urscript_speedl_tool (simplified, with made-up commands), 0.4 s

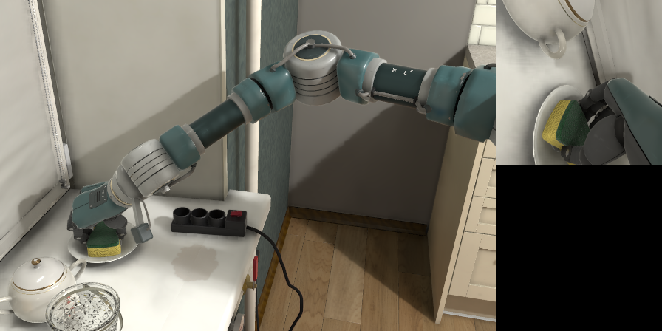R -265 619 819, -6 88 46, -99 1 -15, 38, tips 15 16 125, 21 69 126, 4 69 126, -13 64 122, -28 64 109. Camera 650, 0 50 87, 100 -1 0

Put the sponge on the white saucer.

speedl(in_tool([0.000, 0.000, 0.000, 0.00, 0.00, 0.00]), a=5)
rq_move(157)
set_thumb([0.000, -0.010, 0.001])
set_index([0.000, 0.016, 0.003])
set_middle([0.000, 0.013, 0.001])
set_ring([-0.001, 0.014, 0.002])
set_little([0.000, 0.015, 0.005])
